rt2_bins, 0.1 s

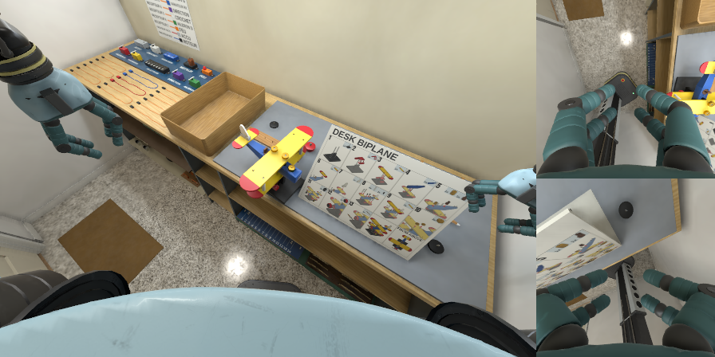R 316 -479 278, -23 8 -97, -82 -56 14, 39, tips 19 -28 112, 19 27 112, -19 27 112, -19 -28 112. L 358 355 416, 0 0 -100, 80 -60 0, 26, tips 19 21 131, 19 -21 131, -19 -21 131, -19 21 131. Base. Head 5 57. Camera 122 5 691, 54 4 -84, 8 -100 0

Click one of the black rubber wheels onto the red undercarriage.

0 126 109 124 124 126 115 167 128 128 128 128 128 128 128 128 128 128 128 128 128 128 128 128 128 128 195 128 128 128 128 128 128 128 128 128 128 128 128 128 128 128 128 128
